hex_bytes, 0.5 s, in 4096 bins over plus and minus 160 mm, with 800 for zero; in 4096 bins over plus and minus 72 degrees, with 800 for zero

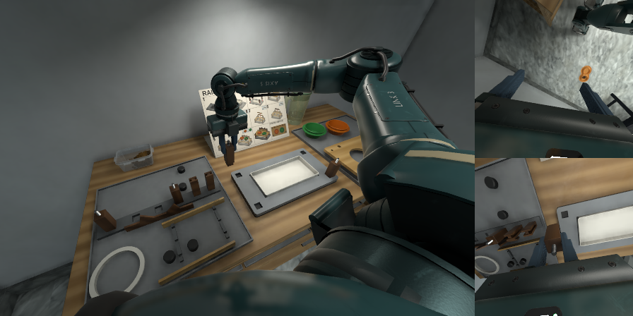R -29 358 447, 0 100 0, 90 0 44, 27. L -453 257 -151, 0 100 1, 71 1 -70, 110. Base. Head -35 42. Camera 540, 0 67 74, 100 0 0

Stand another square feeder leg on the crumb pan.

7FC9B0B0E7F97FD80DFFF800800800800800800000800800800800800
